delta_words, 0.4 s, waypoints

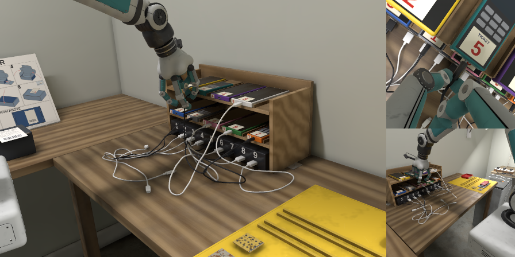R -29 284 1067, 33 90 28, 42 13 -90, 27, tips 0 -9 147, -20 7 93, 3 6 146, -29 39 146, -46 -15 147. Base. Camera 459, -2 34 94, 100 7 0

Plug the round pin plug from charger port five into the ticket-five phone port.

R right 3 up 1 away 2 tipaway 0 close 1t500505497i500501499m502484492r500500500l500500500 B500500500
